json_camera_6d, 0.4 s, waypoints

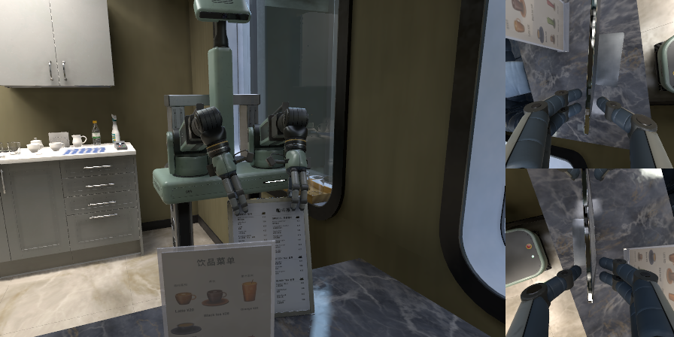R -35 103 912, 33 94 2, 13 -3 -99, 25, tips 0 -21 145, 12 21 146, -12 21 146. L 116 98 931, -2 98 -21, -13 20 97, 21, tips 0 19 145, 12 -19 146, -12 -19 146. Camera 557, -1 -98 -20
{"right": {"position": [-0.035, 0.103, 0.912], "rotation": [0.934, -0.332, 0.130, 0.128, -0.028, -0.991], "gripper": 0.025, "thumb": [0.000, -0.021, 0.145], "index": [0.012, 0.021, 0.146], "middle": [-0.012, 0.021, 0.146]}, "left": {"position": [0.116, 0.098, 0.931], "rotation": [-0.991, -0.049, -0.122, -0.129, 0.204, 0.970], "gripper": 0.021, "thumb": [0.000, 0.019, 0.145], "index": [0.012, -0.019, 0.146], "middle": [-0.012, -0.019, 0.146]}}

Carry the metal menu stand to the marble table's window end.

{"right": {"position": [-0.036, 0.102, 0.912], "rotation": [0.934, -0.332, 0.130, 0.127, -0.029, -0.991], "gripper": 0.014, "thumb": [0.000, -0.014, 0.145], "index": [0.012, 0.015, 0.146], "middle": [-0.012, 0.015, 0.146]}, "left": {"position": [0.116, 0.098, 0.931], "rotation": [-0.991, -0.049, -0.121, -0.129, 0.204, 0.970], "gripper": 0.007, "thumb": [0.000, 0.012, 0.145], "index": [0.012, -0.011, 0.147], "middle": [-0.012, -0.011, 0.147]}}
